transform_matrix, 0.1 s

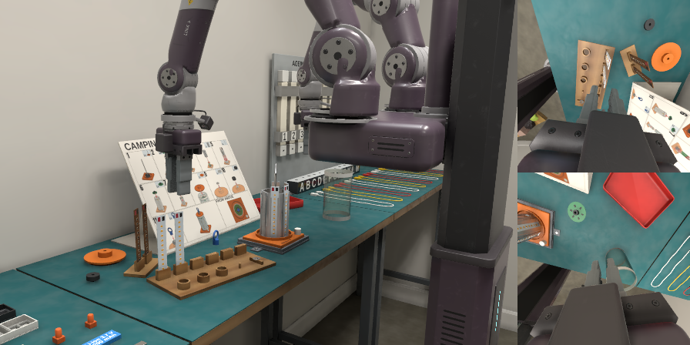R 389 -296 217, -1 1 -100, 50 -87 -1, 14. L 379 275 196, 0 0 -100, 98 -17 0, 23. Base. Camera -304 978 407, 56 -81 -18, -82 -57 2
right matrix: 0.868 0.496 -0.012 0.389 0.496 -0.868 0.006 -0.296 -0.007 -0.011 -1.000 0.217; gripper: 0.014
left matrix: 0.174 0.985 0.000 0.379 0.985 -0.174 0.003 0.275 0.003 0.000 -1.000 0.196; gripper: 0.023
base: 0.000 0.000 0.000

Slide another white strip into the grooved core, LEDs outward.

right matrix: 0.868 0.496 -0.012 0.389 0.496 -0.868 0.007 -0.296 -0.007 -0.012 -1.000 0.217
left matrix: 0.175 0.985 0.001 0.378 0.985 -0.175 0.003 0.273 0.003 0.001 -1.000 0.172; gripper: 0.022
